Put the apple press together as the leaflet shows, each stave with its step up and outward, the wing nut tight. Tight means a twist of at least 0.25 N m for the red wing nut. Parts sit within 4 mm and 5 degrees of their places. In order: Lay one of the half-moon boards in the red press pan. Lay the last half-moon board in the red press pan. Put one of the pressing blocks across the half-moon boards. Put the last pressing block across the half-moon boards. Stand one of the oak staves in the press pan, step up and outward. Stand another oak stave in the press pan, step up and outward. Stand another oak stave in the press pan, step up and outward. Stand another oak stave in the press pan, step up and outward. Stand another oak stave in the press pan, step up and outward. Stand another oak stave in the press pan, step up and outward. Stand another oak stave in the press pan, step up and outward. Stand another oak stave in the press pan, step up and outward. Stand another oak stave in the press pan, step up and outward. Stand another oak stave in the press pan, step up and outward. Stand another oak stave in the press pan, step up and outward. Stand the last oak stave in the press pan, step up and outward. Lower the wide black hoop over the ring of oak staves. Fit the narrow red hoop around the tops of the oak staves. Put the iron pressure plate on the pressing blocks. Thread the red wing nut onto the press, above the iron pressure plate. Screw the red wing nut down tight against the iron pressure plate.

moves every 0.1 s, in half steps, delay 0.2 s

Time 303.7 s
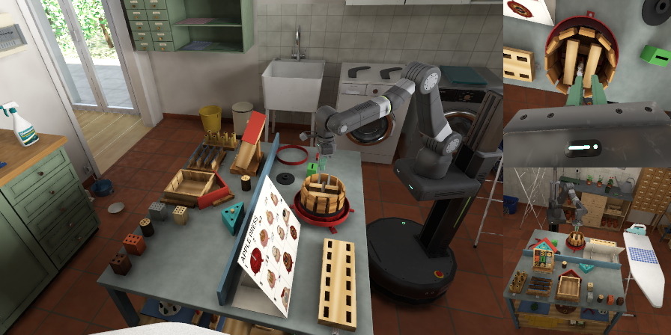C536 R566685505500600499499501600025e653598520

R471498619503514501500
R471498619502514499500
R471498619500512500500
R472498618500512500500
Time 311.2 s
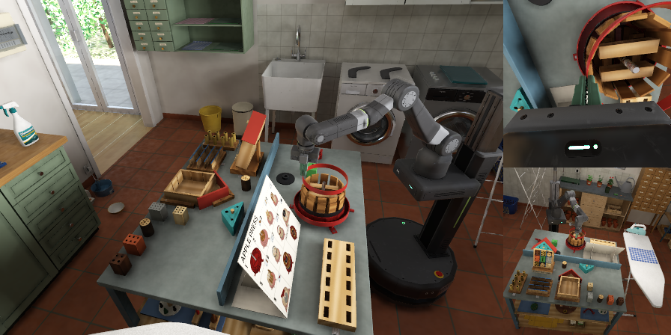C536 R549697500500600501595501469002e638613514

hold
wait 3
R503498505
hold
hold
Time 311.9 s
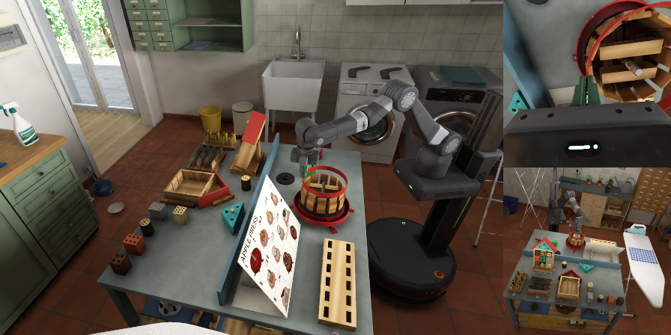C536 R549698500500600501595500469002e637614514

hold
R503498501
R503504501496500497500
R503508501
R501508502
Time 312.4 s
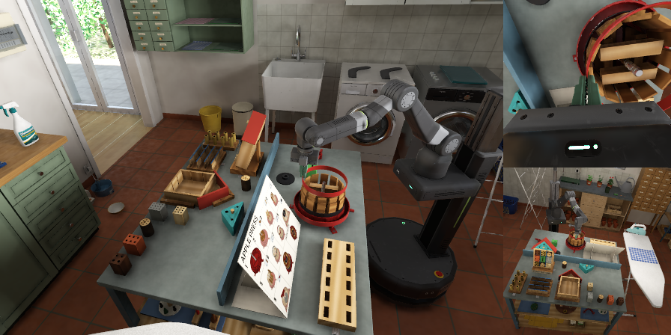C536 R549698500500600500595500469002e637614515

R503508501498500496500
R503508501
R501508502
R503506501
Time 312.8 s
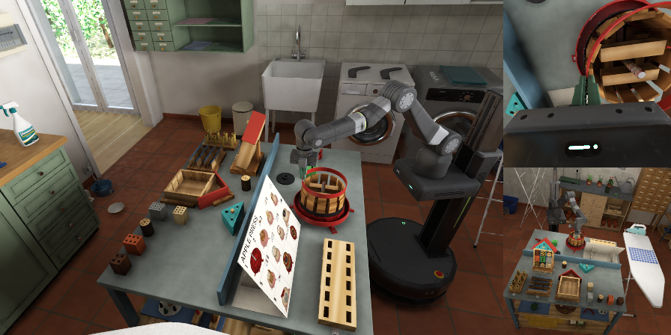C536 R549701501502600499595498469002e636615515

R503506501
R503508501
R503510501
R503508501
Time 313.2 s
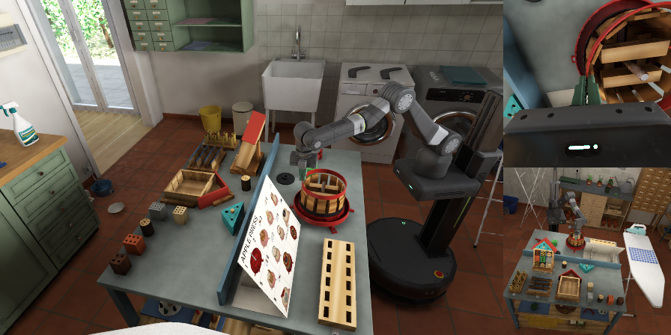C536 R549703501501600499595498469002e635616514

R503504501
hold
hold
hold
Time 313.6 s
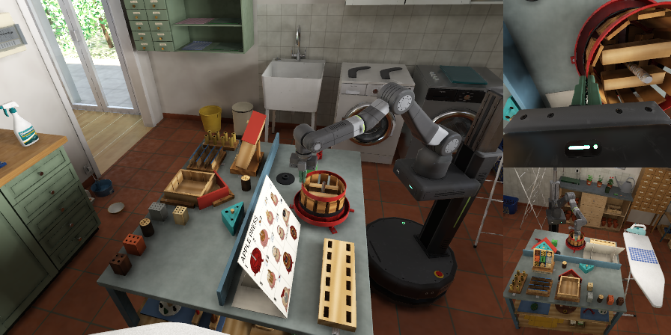C536 R549705500502600499595498469002e635616514

R503498501498500501512
hold
hold
hold
hold
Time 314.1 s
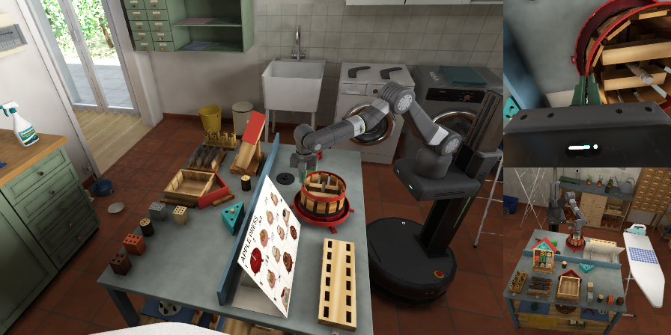C536 R549705500501600498595499469002e635616514

hold
R502490504
R501472506
R496460524501500502500
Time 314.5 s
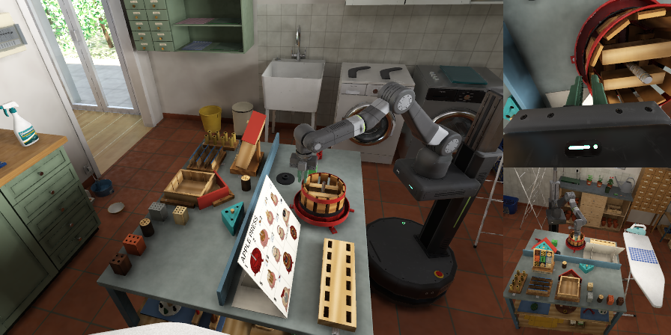C536 R549705501501600498595498469014e635616515

R491460555
R485470585503500501540
R480486605503502501540
R477496613500502500540
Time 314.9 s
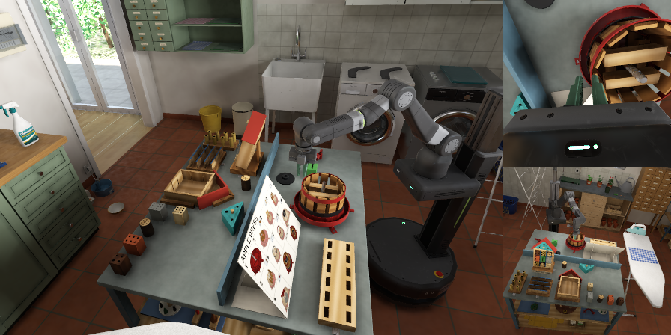C536 R547697509500600499595499469014e636613520

R478500615500500500540
R477500613500500500540
R478500611500500500521
R482518600
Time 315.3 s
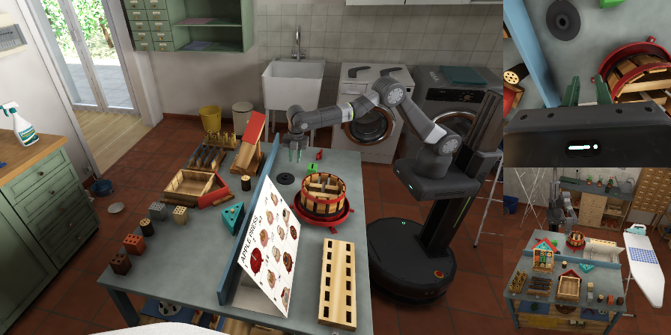C536 R542697534500600500595500469046e631616532

R485546580
R490570554
R496582524
R502586504
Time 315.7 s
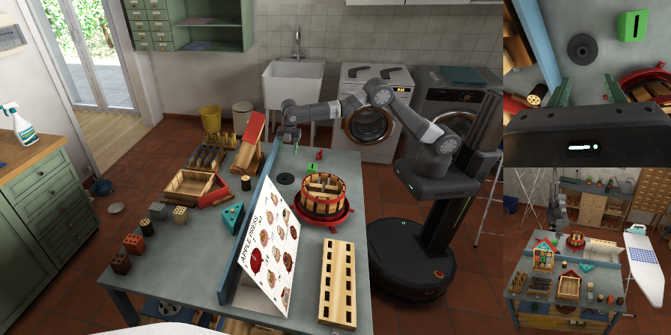C536 R537706555501600499595499469056e625623541

R503588496
R501576497
R502558499
R504534498
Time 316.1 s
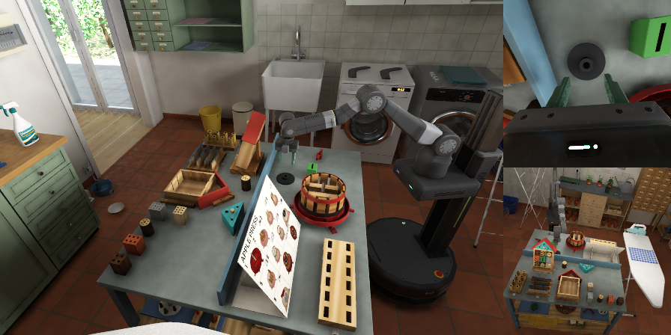C536 R537724556501600499595499469056e621630541

hold
R502500499
hold
hold
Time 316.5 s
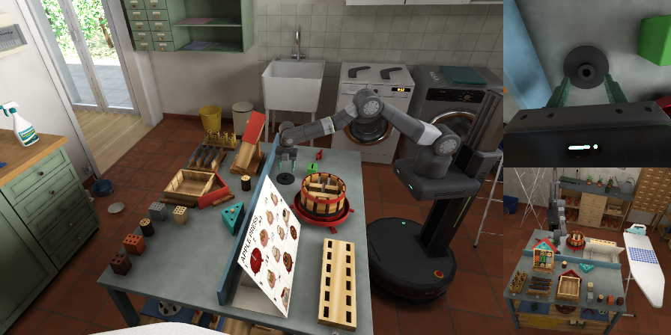C536 R537730556501600500595499469056e620632541

hold
hold
R502496499
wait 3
R501514497
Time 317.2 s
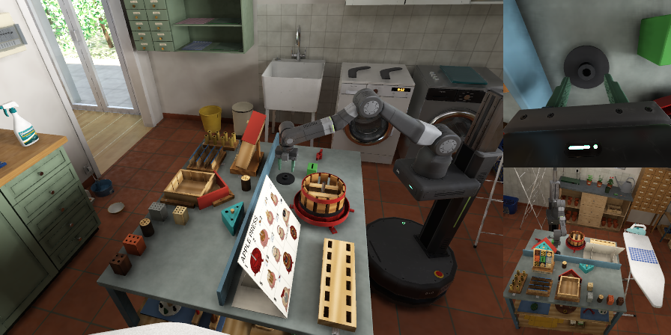C536 R537730556500600500595499469056e620632541

R501530497
R501542497501500502500
R502546499
R500536500
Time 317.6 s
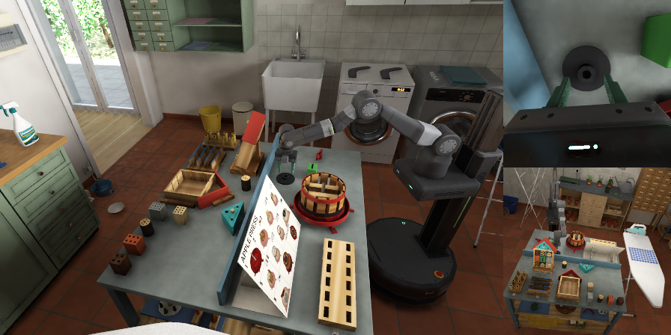C536 R537736555500600500595500469056e618635541

R500524500
R502510499
R502502499
hold
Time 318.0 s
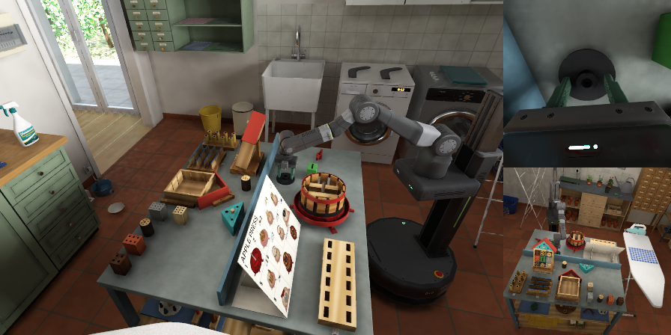C536 R536742555500600500595500469056e617638540

R502500499500500500460
R502500499500500500460
R502498499500500500460
R502498499500500500460
R502498499500500500466
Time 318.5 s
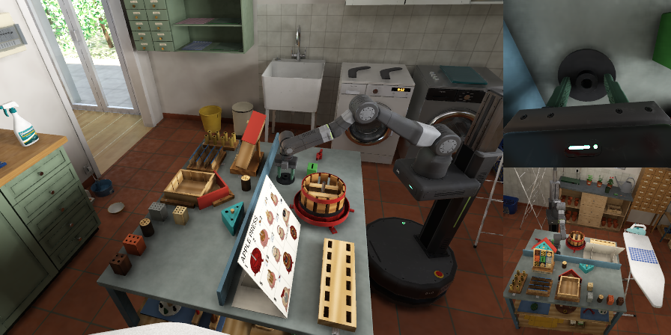C536 R536742555500600500595500469034e617639540

hold
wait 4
R503478501
R503454501
R500420500
